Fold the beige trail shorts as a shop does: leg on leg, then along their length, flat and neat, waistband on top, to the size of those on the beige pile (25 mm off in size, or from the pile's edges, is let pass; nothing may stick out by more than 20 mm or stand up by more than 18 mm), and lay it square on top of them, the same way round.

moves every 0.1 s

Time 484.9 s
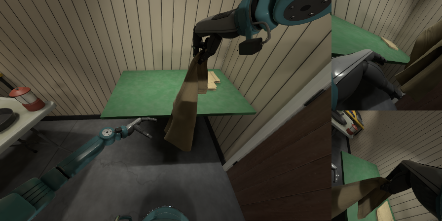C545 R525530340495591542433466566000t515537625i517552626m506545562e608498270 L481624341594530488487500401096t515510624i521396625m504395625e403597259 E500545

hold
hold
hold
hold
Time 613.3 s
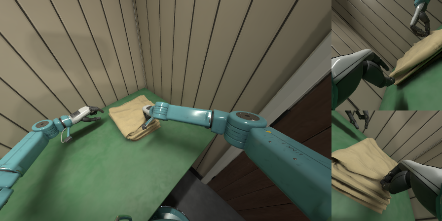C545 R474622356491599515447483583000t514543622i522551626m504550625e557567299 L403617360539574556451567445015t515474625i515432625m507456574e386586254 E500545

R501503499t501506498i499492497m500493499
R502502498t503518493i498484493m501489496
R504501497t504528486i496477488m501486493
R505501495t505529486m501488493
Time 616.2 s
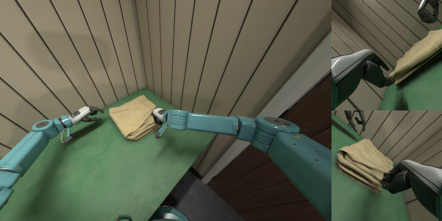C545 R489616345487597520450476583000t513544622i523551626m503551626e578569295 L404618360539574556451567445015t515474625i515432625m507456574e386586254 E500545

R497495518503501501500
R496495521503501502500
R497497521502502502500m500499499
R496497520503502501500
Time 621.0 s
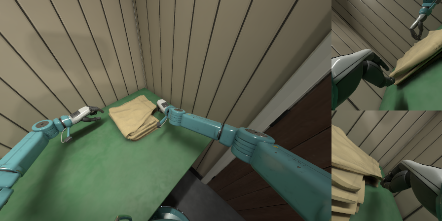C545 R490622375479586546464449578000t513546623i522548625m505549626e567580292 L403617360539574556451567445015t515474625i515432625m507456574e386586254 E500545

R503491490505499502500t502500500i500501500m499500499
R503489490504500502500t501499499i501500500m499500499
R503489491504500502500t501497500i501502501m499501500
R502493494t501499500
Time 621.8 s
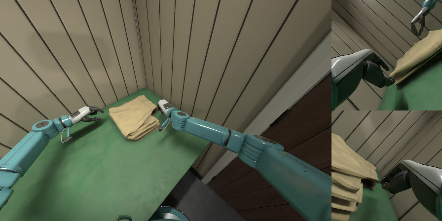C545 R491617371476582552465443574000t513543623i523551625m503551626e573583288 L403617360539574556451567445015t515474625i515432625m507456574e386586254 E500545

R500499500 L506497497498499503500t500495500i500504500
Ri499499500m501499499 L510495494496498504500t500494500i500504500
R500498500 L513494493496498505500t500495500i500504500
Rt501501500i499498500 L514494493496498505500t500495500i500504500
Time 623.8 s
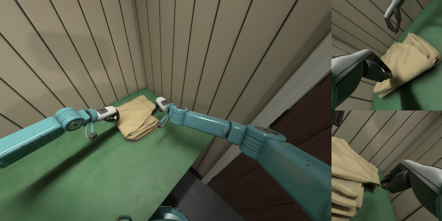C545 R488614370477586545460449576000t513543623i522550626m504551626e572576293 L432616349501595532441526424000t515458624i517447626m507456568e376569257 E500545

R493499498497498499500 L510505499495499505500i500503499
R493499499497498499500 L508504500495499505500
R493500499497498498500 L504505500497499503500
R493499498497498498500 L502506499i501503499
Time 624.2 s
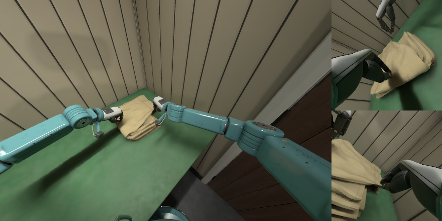C545 R485613369478588541457453577000t513543623i522550626m504551626e570573295 L435617349494596526440517422000t515458624i517447626m507456568e379571261 E500545

R493500498497498498500 L500508498
R492500498497498498500 L500509499t501497499
R491499498496498498500 L501509500
R491500498496497498500 L501507500t500497499
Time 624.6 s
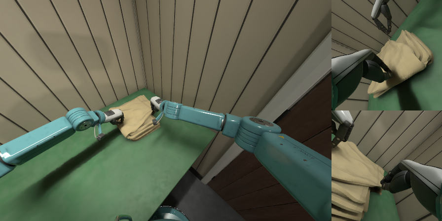C545 R482613368479591536453459578000t513543623i522550626m504551626e567570297 L435621348494596526440517422000t515458624i517447626m507456568e379572260 E500545

R491499499497497499500 L500505499
R491499499497498499500 L500504500t501491497i501508497m500500501
R491500499497498498500 L499502501t502479492i503519491
R491500499498498498500e490490504 L498501502t504468484i505530483m500500498
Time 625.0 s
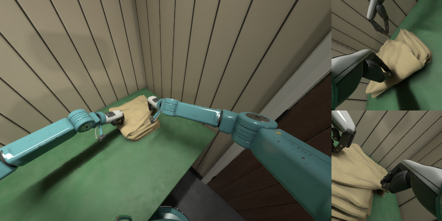C545 R478613367480593531449463578000t513543623i522550626m504551626e564567298 L435623348494596526441517421000t514457624i517447625m507456568e380573260 E500545

R490500499498498498500 L496500504m500500497
R490500499498499498500 L495500507t506469485
R489501500497499498500 L493500509m500500497
R490501500497498498500 L491500510i506530483
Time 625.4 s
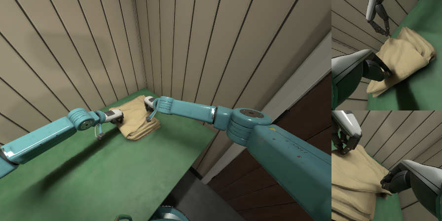C545 R474614367482595527447468578000t513543623i522550626m504551626e558565300 L433623351494596526440517422000t511453623i517448625m507456565e380573262 E500545

R489500500498498499500 L490500511m500499498
R490501500498498499500 L489500512
R490502500497498498500 L489500512m500499499
R490502500497499498500 L489500512
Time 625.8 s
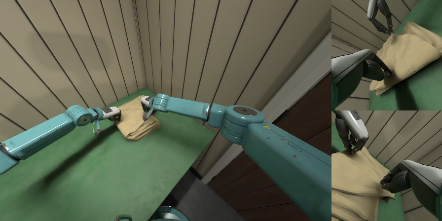C545 R470614367484596523443472577000t513543623i522550626m504551626e553563300 L429623356494596526440517422000t510453623i517448625m507455563e381572264 E500545

R491501500498499498500 L489500513
R492501500498498498500 L489500512
R494501500498498499500 L490500512
R494502500498498499500 L491500511
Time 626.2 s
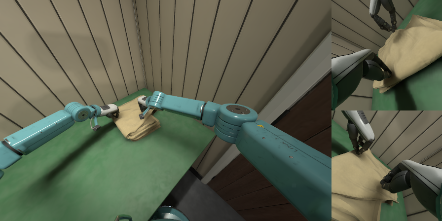C545 R466615367485597519441476577000t513543623i522550626m504551626e548561300 L424623361494596526440517422000t510453623i517448625m507455563e382571266 E500545

R495502501498499499500 L491500510
R496502500 L491500510
R497502500499500499500 L492500509
R497503500499499499500 L493500509
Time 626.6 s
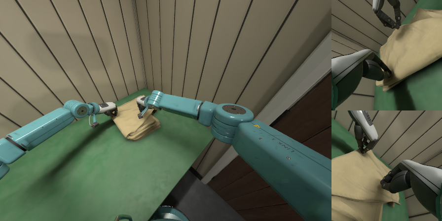C545 R465616367487598517440478577000t513543623i522550626m504551626e545561300 L421623365494597526440517422000t510453623i517448625m507455563e383571269 E500545

R496503500499499499500 L492500509
R497503500 L492500509
R497503500499499499500 L493500509
R497504500 L493500510
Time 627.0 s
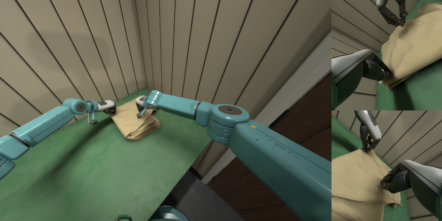C545 R463617367488598516439480576000t513543623i522550626m504551626e542561299 L417623369494596526440517422000t510453623i517449625m507455563e385571271 E500545

R497504501 L492500510
R498504500 L492500509
R498504500499499499500 L493500509
R499504500 L493500509
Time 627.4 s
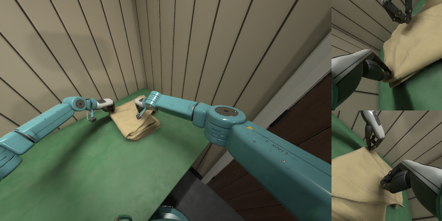C545 R462619367488598515438481576000t513543623i522550626m504551626e539561298 L414623373494597526440517422000t510453623i517449625m507455563e388571274 E500545

R499504501 L493500509
R499504500499499500500 L493500508
R500503500 L496500505
R500501500
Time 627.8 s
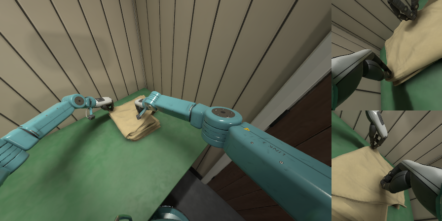C545 R462621367488598513437482575000t513543623i522550626m504551626e537562297 L412623377494596526440517422000t510453623i517449625m507455563e390570277 E500545

L500500501
hold
hold
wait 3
L499501500
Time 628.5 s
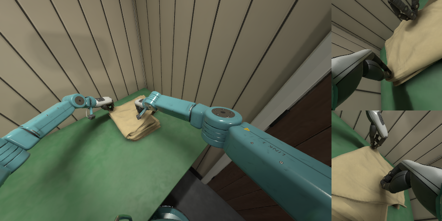C545 R462621367488598513437482575000t513543623i522550626m504551626e537562297 L412623377494596526440517422000t510453623i517449625m507455563e390570277 E500545

L499502500
L500502500
L501502500
L500502500
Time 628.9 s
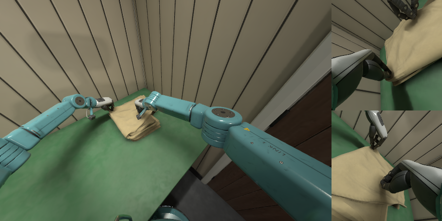C545 R462621367488598513437482575000t513543623i522550626m504551626e537562297 L412624377494596526440517422000t510453623i517449625m507455563e390571277 E500545

hold
L500501500
L500502500
hold
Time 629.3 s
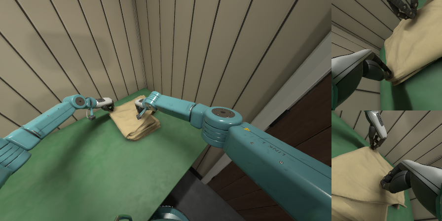C545 R462621367488598513437482575000t513543623i522550626m504551626e537562297 L411625377494596526440517422000t510453623i517449625m507455563e390571277 E500545

L500501500
L500501500
L500502500
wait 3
L500501500
hold
L500502500
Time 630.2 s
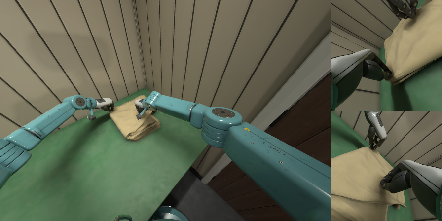C545 R462621367488598513437482575000t513543623i522550626m504551626e537562297 L411625377494596526441517422000t510453623i517449625m507455563e391571277 E500545

hold
hold
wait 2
L500502500
hold
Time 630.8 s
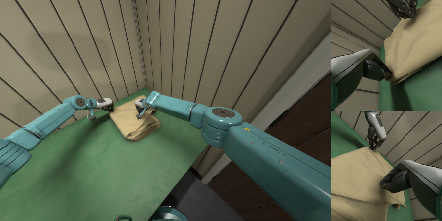C545 R462621367488598513437482575000t513543623i522550626m504551626e537562297 L411626377494596526441517422000t510453623i517449625m507455563e391571277 E500545

hold
hold
hold
hold
L500502500
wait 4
L500502501
hold
hold
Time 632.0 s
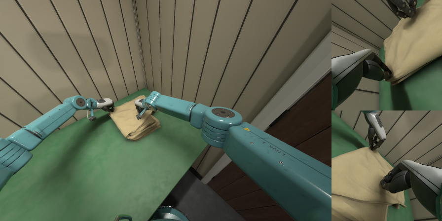C545 R462620367488598513437482575000t513543623i522550626m504551626e537562298 L411626377494596526441517422000t510453623i517449625m507455563e391572277 E500545

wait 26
R500501500
R500502500
hold
hold
R500501500
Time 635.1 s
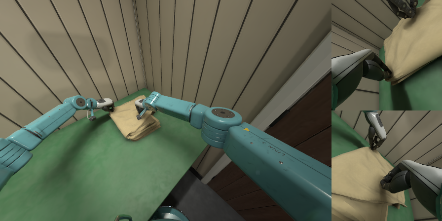C545 R462621367488598513437482575000t513543623i522550626m504551626e537562297 L411626377494596526441517422000t510453623i517449625m507455563e391572277 E500545

R500502500
hold
hold
R499501501
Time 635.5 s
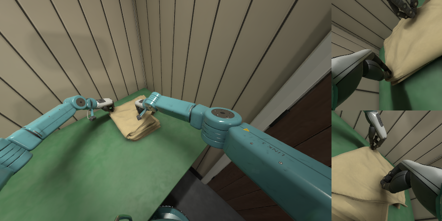C545 R462621367488598513437482575000t513543623i522550626m504551626e537562297 L411626377494596526441517422000t510453623i517449625m507455563e391572277 E500545

hold
R500501500
R500502500
hold
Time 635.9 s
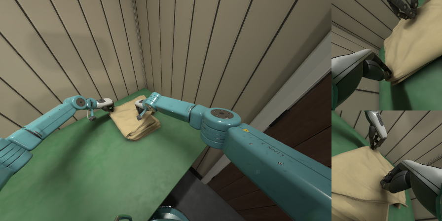C545 R462622367488598513437482575000t513543623i522550626m504551626e537562297 L411626377494596526441517422000t510453623i517449625m507455563e391572277 E500545

hold
hold
R500501500
R500502500
hold
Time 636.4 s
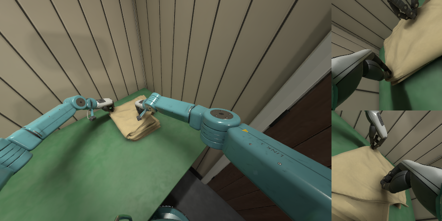C545 R462622367488598513437482575000t513543623i522550626m504551626e536563297 L411626377494596526441517422000t510453623i517449625m507455563e391572277 E500545

hold
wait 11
R500501501
R500501502
R500501502
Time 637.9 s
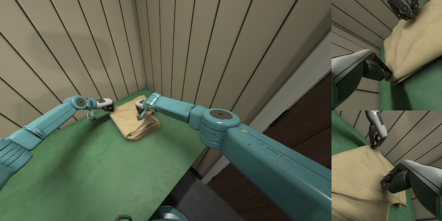C545 R462623367488598513437482575000t513543623i522550626m504551626e536563297 L411626377494596526441517422000t510453623i517449625m507455563e391572277 E500545

R500501502
R500502502
R500501502
R500501502
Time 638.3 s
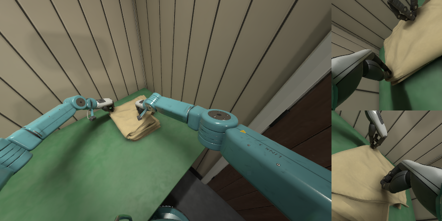C545 R462623368488598513437483575000t513543623i522550626m504551626e535563296 L411626377494596526441517422000t510453623i517449625m507455563e391572277 E500545

R501501503
R501501503
R500501503
R500502503
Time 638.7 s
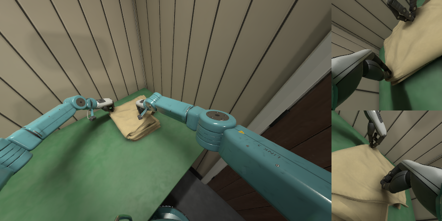C545 R462624369488598513437483575000t513543623i522550626m504551626e533563296 L411626377494596526441517422000t510453623i517449625m507455563e391572277 E500545

Rt501503499i499494498m501494499
R501501502t503515494i498486494m501490496
R501501503t505526487i497479490m501487494
Rt505530485i495480489m501487493
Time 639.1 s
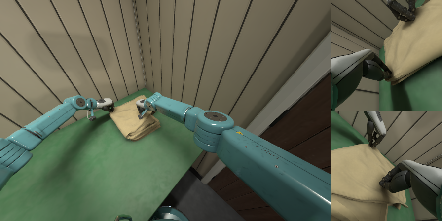C545 R463624370488598513437482575000t514546622i523544624m506549626e531563295 L411626377494596526441517422000t510453623i517449625m507455563e391572277 E500545

Rt505527486i494485492 Lt509471485
R500500501i496483490
Rm500486492
Ri497483490
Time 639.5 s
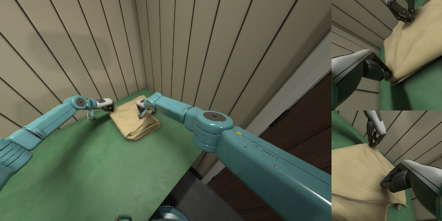C545 R463624370488598513437482575000t512547622i521543623m504549626e531563295 L411626377494596526441517422000t510453623i517449625m507455563e391572277 E500545

Ri497484491
hold
hold
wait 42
R500502500501501500500
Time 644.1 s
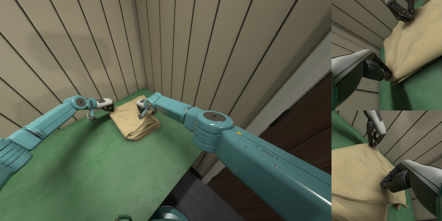C545 R463624370488598513437482576000t512548622i521544623m503549626e531563295 L411626377494596526441518422000t510453623i517449625m507455563e391572277 E500545

R500503499502501501500
R500503499502501502500
R500502499502501502500
R500502499503502501500
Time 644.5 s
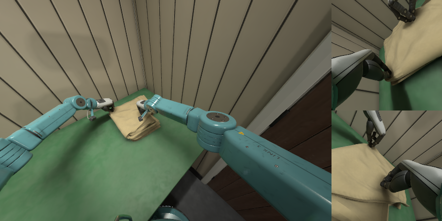C545 R463625370487598517439478576000t512548622i521544623m503549626e534564295 L411626377494596526441518422000t510453623i517449625m507455563e391572277 E500545

R500502499503502501500
R500502500502501502500
R500502500502501502500
hold
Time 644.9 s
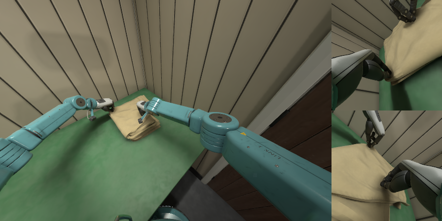C545 R462625370485597521441474576000t512548622i521544623m503549626e537565296 L411626377494596526441518422000t510453623i517449625m507455563e391572277 E500545

hold
R500500500
hold
hold
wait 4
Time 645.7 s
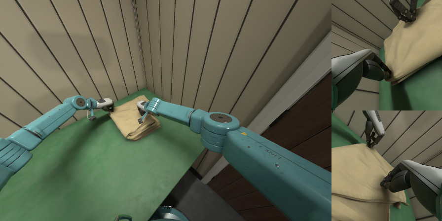C545 R463625370485597521441474576000t512548622i521544623m503549626e537565296 L411626377494596526441518422000t510453623i517449625m507455563e391572277 E500545

R500501501
hold
hold
hold
hold
R500501500
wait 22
R500502500
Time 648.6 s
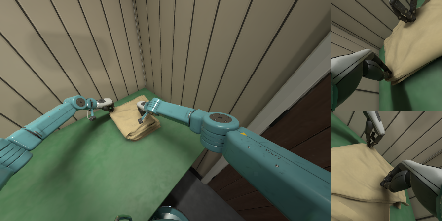C545 R463625370485597521441474576000t512548622i521544623m503549626e537566296 L411626377494596526441518422000t510453623i517449625m507455563e391572277 E500545

hold
R500503500
hold
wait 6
R500503501
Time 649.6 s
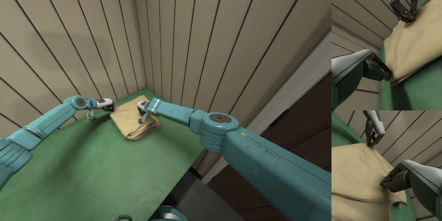C545 R463626370485597521441474576000t512548622i521544623m503549626e537566296 L411626377494596526441518422000t510453623i517449625m507455563e391572277 E500545

hold
R501502502
hold
R501502503
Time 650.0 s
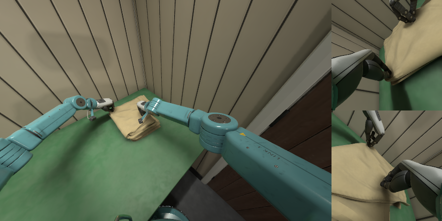C545 R463626371485597521441474576000t512548622i521544623m503548626e536566296 L411626377494596526441518422000t510453623i517449625m507455563e391572277 E500545

R501502504
R501502504
R502502504
R502502505
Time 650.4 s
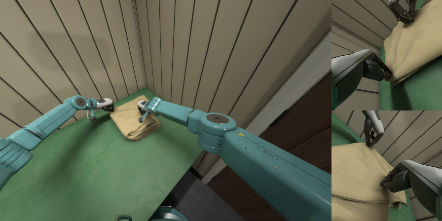C545 R463626372485597521441474576000t512548622i521544623m503548626e534565295 L411626377494596526441518422000t510453623i517449625m507455563e391572277 E500545

R502502505
R502502504
R502502503
R502502503
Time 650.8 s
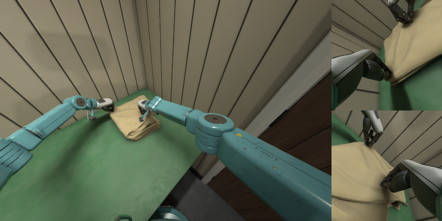C545 R463626373485597521441474576000t512548622i521544623m503548626e532565295 L411626377494596526441518422000t510453623i517449625m507455563e391572277 E500545

hold
R501502502
hold
hold
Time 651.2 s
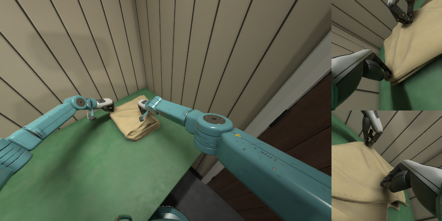C545 R463626373485597521441474576000t512548622i521544623m503548626e531565294 L411626377494596526441518422000t510453623i517449625m507455563e391572277 E500545

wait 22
L500502500
hold
hold
hold
hold
hold
hold
hold
L499502500
L499502499
hold
L499502499
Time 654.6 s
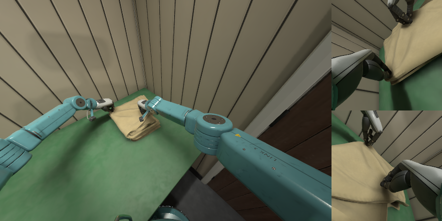C545 R463626373485597521441474576000t512548622i521544623m503548626e531565294 L411626377494596526441518422000t510453623i517449625m507455563e391572277 E500545

L498502499
L498502498
hold
L498502499
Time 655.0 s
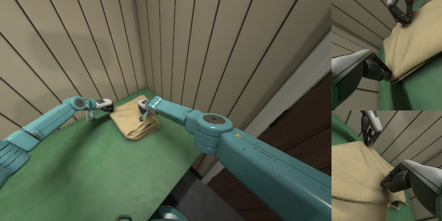C545 R463626373485597521441474576000t512548622i521544623m503548626e531565294 L411626376494596526441518422000t510453623i517449625m507455563e390572276 E500545

L498502499
L498502499
L498502499
hold
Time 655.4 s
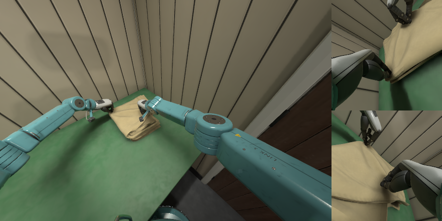C545 R463626373485597521441474576000t512548622i521544623m503548626e531565294 L411626376494596526441518422000t510453623i517449625m507455563e390572276 E500545

L499502499
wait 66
L499502500
hold
Rt506518491i498489494m502491495 L499501500t508479490i504523488m500501501
R501500501t504501499i500503500m501504500 L499500500t506497497i501507496m500501505
